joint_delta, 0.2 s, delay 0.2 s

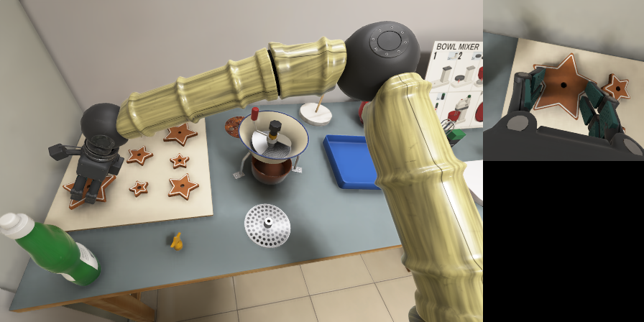R joints 120 14 62 96 114 40 8, 764 199 52, 22 45 -87, 90 -44 0, 73. Torso joints 542. Base. Camera 314 38 555, 55 -35 -76, -45 -89 8

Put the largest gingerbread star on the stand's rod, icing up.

R524505507500511518522498 B500500500
